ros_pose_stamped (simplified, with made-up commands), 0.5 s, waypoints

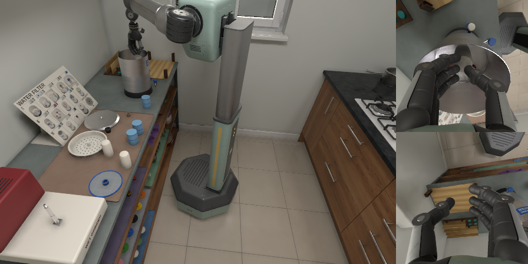R 438 -403 1222, 0 -1 -100, -28 96 -1, 25, tips 0 -23 145, 23 21 147, 0 21 146, -23 20 146. L 599 -91 1118, 0 1 -100, -100 8 0, 7, tips 0 13 145, 23 -11 146, 0 -11 147, -23 -11 146. Base. Camera -417 1084 1723, 31 -69 -66, -90 -44 3
right_pose: {position: {x: 0.4382, y: -0.4029, z: 1.2217}, orientation: {x: -0.141, y: 0.990, z: -0.005, w: 0.001}}
right_gripper: {position: 0.0253}
right_thumb: {thumb_x: 0.0000, thumb_y: -0.0225, thumb_z: 0.1449}
right_index: {index_x: 0.0230, index_y: 0.0208, index_z: 0.1467}
right_middle: {middle_x: 0.0000, middle_y: 0.0205, middle_z: 0.1465}
right_ring: {ring_x: -0.0230, ring_y: 0.0205, ring_z: 0.1463}
left_pose: {position: {x: 0.5990, y: -0.0912, z: 1.1182}, orientation: {x: -0.677, y: 0.736, z: 0.004, w: 0.004}}
left_gripper: {position: 0.0065}
left_thumb: {thumb_x: 0.0000, thumb_y: 0.0130, thumb_z: 0.1448}
left_index: {index_x: 0.0230, index_y: -0.0113, index_z: 0.1463}
left_middle: {middle_x: 0.0000, middle_y: -0.0112, middle_z: 0.1466}
left_ring: {ring_x: -0.0230, ring_y: -0.0111, ring_z: 0.1465}
base: {forward: 0.0000, left: 0.0000, turn_left: 0.000}

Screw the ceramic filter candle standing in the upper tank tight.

right_pose: {position: {x: 0.4373, y: -0.4032, z: 1.2218}, orientation: {x: -0.141, y: 0.990, z: -0.005, w: 0.002}}
right_thumb: {thumb_x: 0.0000, thumb_y: -0.0223, thumb_z: 0.1450}
right_index: {index_x: 0.0230, index_y: 0.0206, index_z: 0.1466}
right_middle: {middle_x: 0.0000, middle_y: 0.0206, middle_z: 0.1463}
right_ring: {ring_x: -0.0230, ring_y: 0.0208, ring_z: 0.1464}
left_pose: {position: {x: 0.5975, y: -0.0914, z: 1.1056}, orientation: {x: -0.570, y: 0.821, z: 0.002, w: 0.004}}
left_gripper: {position: 0.0073}
left_thumb: {thumb_x: 0.0000, thumb_y: 0.0134, thumb_z: 0.1450}
left_index: {index_x: 0.0230, index_y: -0.0116, index_z: 0.1465}
left_middle: {middle_x: 0.0000, middle_y: -0.0116, middle_z: 0.1467}
left_ring: {ring_x: -0.0230, ring_y: -0.0113, ring_z: 0.1466}
